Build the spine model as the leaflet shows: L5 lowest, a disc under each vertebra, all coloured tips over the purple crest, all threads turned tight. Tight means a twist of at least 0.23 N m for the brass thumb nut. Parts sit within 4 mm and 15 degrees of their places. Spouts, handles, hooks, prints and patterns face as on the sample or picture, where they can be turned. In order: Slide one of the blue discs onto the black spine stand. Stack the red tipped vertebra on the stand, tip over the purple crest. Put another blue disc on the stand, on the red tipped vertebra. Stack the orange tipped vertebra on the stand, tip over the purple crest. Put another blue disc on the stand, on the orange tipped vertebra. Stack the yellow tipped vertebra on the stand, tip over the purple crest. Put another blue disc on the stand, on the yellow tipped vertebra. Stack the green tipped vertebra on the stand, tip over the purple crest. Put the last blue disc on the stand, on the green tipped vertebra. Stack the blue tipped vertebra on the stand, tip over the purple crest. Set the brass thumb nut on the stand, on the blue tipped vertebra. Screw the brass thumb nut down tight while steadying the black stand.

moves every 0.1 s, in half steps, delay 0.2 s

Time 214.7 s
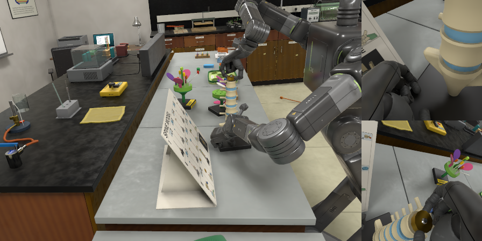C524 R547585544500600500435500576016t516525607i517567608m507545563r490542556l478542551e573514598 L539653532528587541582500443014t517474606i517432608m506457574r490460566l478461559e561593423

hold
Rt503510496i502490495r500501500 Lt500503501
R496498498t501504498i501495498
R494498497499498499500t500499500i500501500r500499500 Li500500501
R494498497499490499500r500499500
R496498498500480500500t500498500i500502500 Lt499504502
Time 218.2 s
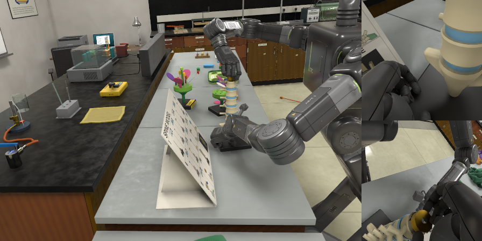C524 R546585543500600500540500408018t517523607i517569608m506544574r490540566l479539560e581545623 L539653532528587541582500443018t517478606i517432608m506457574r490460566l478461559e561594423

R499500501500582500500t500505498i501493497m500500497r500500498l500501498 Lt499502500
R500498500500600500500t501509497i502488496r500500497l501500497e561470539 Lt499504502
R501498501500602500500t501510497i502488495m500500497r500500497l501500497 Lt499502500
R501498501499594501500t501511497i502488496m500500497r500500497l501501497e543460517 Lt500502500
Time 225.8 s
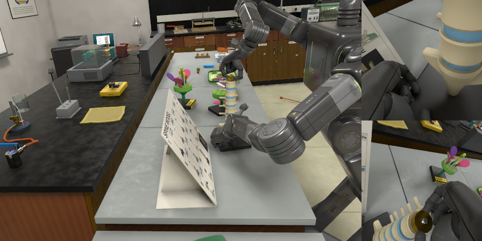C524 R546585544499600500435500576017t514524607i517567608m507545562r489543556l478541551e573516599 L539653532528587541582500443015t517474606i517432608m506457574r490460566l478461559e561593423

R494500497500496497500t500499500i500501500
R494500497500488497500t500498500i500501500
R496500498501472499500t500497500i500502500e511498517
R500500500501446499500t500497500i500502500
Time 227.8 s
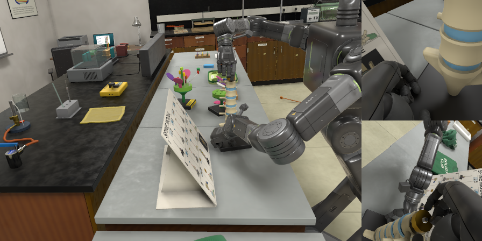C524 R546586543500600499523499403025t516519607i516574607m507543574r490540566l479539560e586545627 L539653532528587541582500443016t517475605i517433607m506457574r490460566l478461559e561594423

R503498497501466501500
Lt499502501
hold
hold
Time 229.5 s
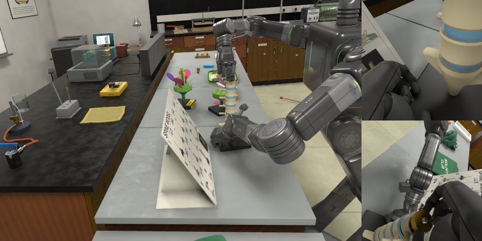C524 R545586543500600501480501402015t518525607i517567608m507543572r490540563l479539558e593541631 L539653532528587541582500443018t517477606i517431608m506457574r490460566l478461559e561594423

R501498499500590500500t501522490m500500497r500500497l500500498
R500498497500588500500m500500497r500501497l500500498e493462487
R500498497500590500500 Lt500503501
R500500497500594500500m500500497r500501498l500501498
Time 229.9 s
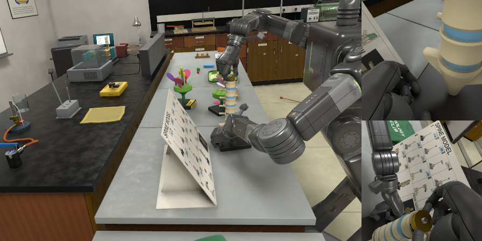C524 R546586544500600500426500433015t518525607i517567608m507543568r490540560l479539555e596534631 L539653532528587541582500443019t517478606i517432608m506457574r490460566l478461559e561593423

R500500497500600500500e441452440 Lt499504501
R499500496500606500500 Lt499501500i499499501
R499500496501614499500m500501498r500501499l500501499e420446400 Lt499504502
R499500496501618499500 Lt499501500
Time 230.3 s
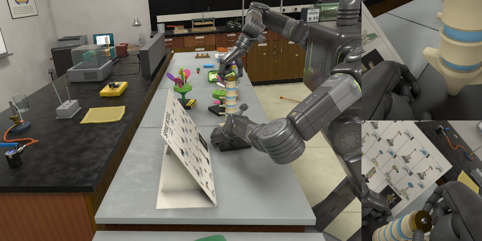C524 R546586544500600499400500502015t517525607i517567608m507543565r490541558l479540552e586525621 L539653532528587541582500443020t517480606i517431608m506457574r490460566l478461559e561593423

R499498496503606500500e436466399
R497498494503584500500t502523489m500501499r499501499l500501499e460464417 Lt499502500
R496498496501558499500e482462440
R497498497501530499500
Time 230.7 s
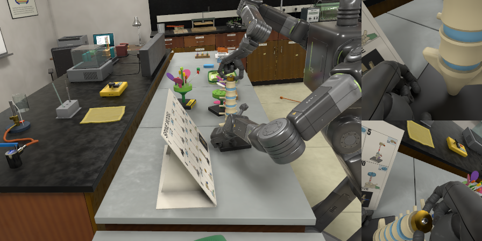C524 R546586544500600500422500563016t516525607i517567608m507545563r490542557l478541552e574517602 L539653532528587541582500443021t517480606i517431608m506457574r490460566l478461559e561593423

Lt500502500
Lt501502500
Lt500502500
Rt502519492i504481489 Lt500499500i499500501
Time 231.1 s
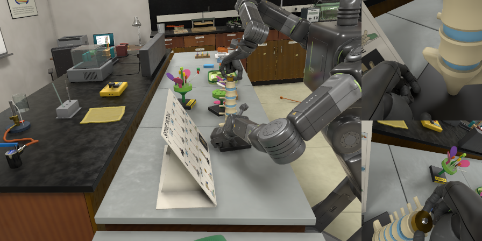C524 R546586544500600500435500576016t516525607i517567609m507545562r490542556l478542551e573514598 L539653532528587541582500443023t517482606i517431608m506457574r490460566l478461559e561593423

Rt501508498i502492497 Lt501494500i500501501
R496498496499498499500t500499500i500501500 Lt500493500
R496498496499490499500 Lt500494500
R497498497500478500500t500498500i499502500
R500498500501454499500t500497500i499503500 Lt499498499
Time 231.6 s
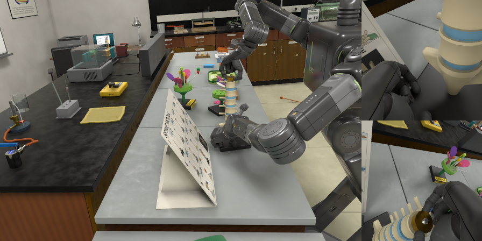C524 R546586543499600500434500575017t515524607i517567609m507545562r490542556l478542551e573514599 L539653532528587541582501443017t518476606i517431608m506457574r490460566l478461559e561593423

R501498501501428499500t500495500i499506500m500500501r500500501l500500501e535514563
R501498501500408497500t500494500i499506499m500499505r500500503l501498503 Lt499499500
R503498503500398500500t501496499m500498507r500499503l501497504e563536597 Lt500500501
R503498500500392500500t501500499m500498508r500498507l500499504 Lt500501501i499500501
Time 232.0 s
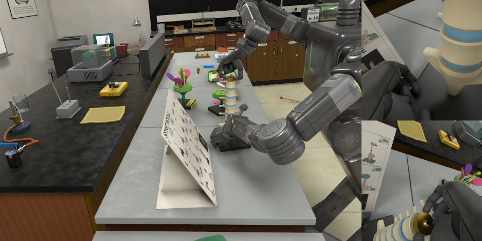C524 R545586543501600500407500538026t515518607i516573609m507545564r490542557l478541552e579517610 L539653532528587541582501443014t517474606i517432608m506457574r490460566l478461559e561594423

R503498500500392500500t501502499m500500506l500500503
R501498499499398501500m500500504r500500504l500500503e565550570
R501498499497404500500t500501500r500500502
R503498497497410500500m500500501r500500502l501500502
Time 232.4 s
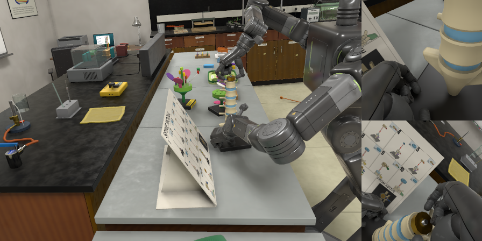C524 R545586544500600501404501474026t516518606i516575608m507543572r490540564l478540557e592527627 L539653532528587541582500443014t517474606i517432608m506457574r490460566l478461559e561593423

R500498497499414499500
R500498497500416500500l501500501 Li499499500
R500498497500412500500e477554499
R502498496499406501500l500499501
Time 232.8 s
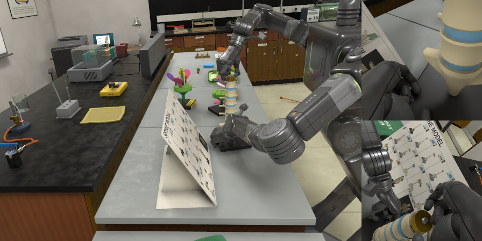C524 R545586544501600500437501422025t516519606i516575608m507543574r490540566l479540559e596534631 L539653532528587541582500443014t517474606i517433608m506457574r490460566l478461559e561593423

R503500497499400501500 Lt500502501
R503498497500394500500
R504498496500406500500
R504498496500426500500m500500501 Lt500501502
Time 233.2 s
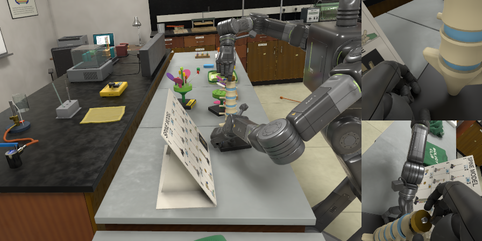C524 R546586543500600500499500400025t516519606i516575608m507543574r490540566l478539560e587543627 L539653532528587541582500443014t517474606i517432607m506457574r490460566l478461559e561594423

R503498497500456500500
Lt500501502
Li499499501
hold
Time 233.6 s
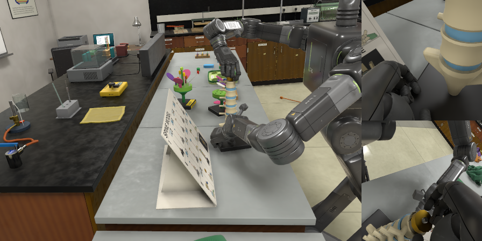C524 R546586543500600500543500410025t516519606i516575608m507543575r490540566l478539560e580545622 L539653532529587541582500443014t518474606i517432608m506457574r490460566l478461559e561594423

hold
R503500500t501503500i501496500
Rt501504500i501495500 Lt499502501
R503500500500502500500i501495500
Rt500502500i500495500 Li499498501
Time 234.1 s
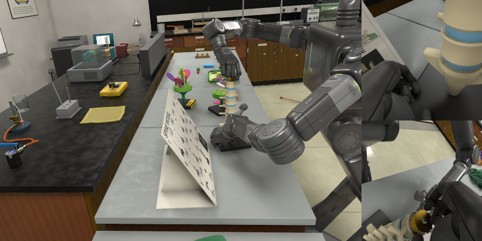C524 R546586543500600500543500410021t517521606i517572608m507543575r490540566l478539560e581545622 L539653532529587541582500443014t518474607i517432608m506457574r490460566l478461559e561594423

R501498499500506500500i500497500 Li499498500
R501498499500512500500i500499500
R500498500500530500500t500507498i501492497m500500498r500500499l501501499
R500500500501552501500t501516494i503484492m500500497r500500497l501500497
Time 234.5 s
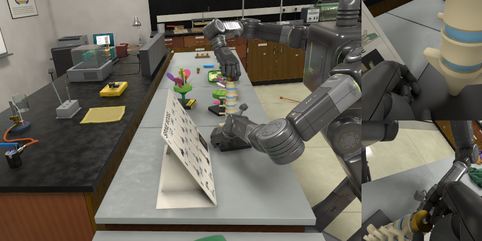C524 R546586543501600500540500408019t517523607i517569608m507543575r490540566l478539560e581545623 L539653532529587541582500443015t518474607i517432608m506457574r490460566l478461559e561594423

R500498500501578501500t502522491i504479488m500500497l501500497e551480537 Lt498503501
R500498500500596500500i504480489m500500497r500500497l501500497
R501498501499598501500t506523490i501478488m500500497r500500497l501501497e556464530
R504496499499592501500m500500497
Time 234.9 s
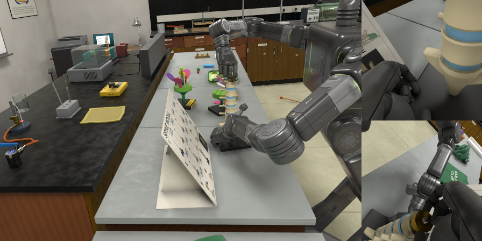C524 R545586543500600501498501400014t513526606i524566607m507543571r490540563l479539557e590542629 L539653532529587541582500443015t518474607i517431607m506457574r490460566l478461559e561593423

R503496497499588501500t508522491m500500497r500500497l500500498
R500498497497590500500m500500497l500500498
R497498497499590501500t509522490m500500497r500501497l500500498e496460487 Lt498502501i499500501
R497498497500592500500
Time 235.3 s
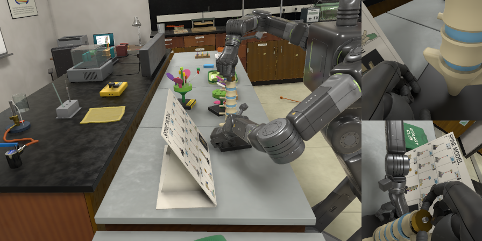C524 R546586544500600501439501421013t512527606i521567608m507544567r490540560l479540554e596536632 L539653532528587541582500443016t517474606i517431608m506457574r490460566l478461559e561593423

R497498497500594500500t510522490i501478487m500500497r500501498l500501499e462450459 Li500501501
R497498497499600501500 Lt499502500
R496498496499608501500 Li500501500
R496498496500614500500t511522489m500502499r500501499l500501499e421450404
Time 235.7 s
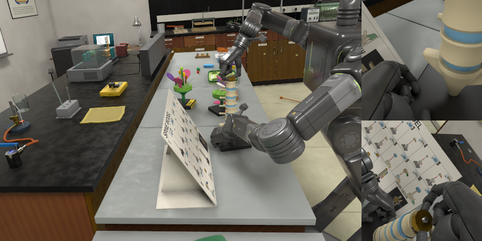C524 R546586544501600500404501473013t512527606i520566608m507544564r490541557l478540552e590527625 L539653532528587541582500443015t517474606i517431608m506457574r490460566l478461559e561593423

R494498497501616501500
R494498497504610502500e434462394
R496498498503590500500t512523489r499501499 Li500501500
R497498500501562501500e477476440
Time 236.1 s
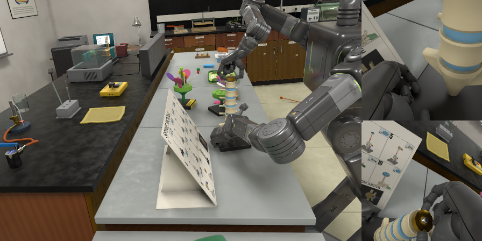C524 R546586543500600499416501555014t511527606i520566608m507545562r490542556l478542551e576518606 L539653532528587541582500443015t516474606i517431608m506457574r490460566l478461559e561593423

R499498501501534501500 Lt501502501
Rt514523488
Li500502500
hold
